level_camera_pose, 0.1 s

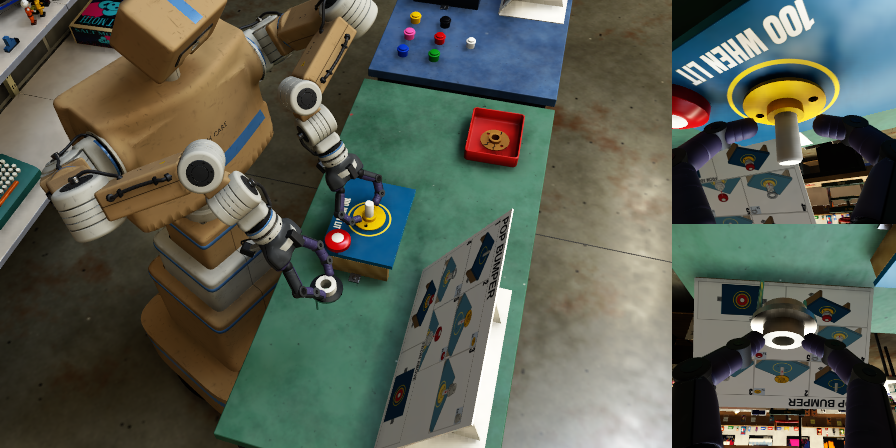R -65 989 637, 56 81 -16, 27 0 96, 31, tips 0 -25 146, 0 23 146. L 22 1133 903, 44 84 -33, 66 -6 75, 43, tips 0 31 131, 0 -29 131. Base. Camera 1215, -3 79 61, 100 4 0
R484747409556581484527500596031t500500500i500500500 L506783476544584467566494575043t500500500i500500500 B500500500

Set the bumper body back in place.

R487748418557581488520500598017t500512496i500482494 L501778480544584467567494574045i500497500
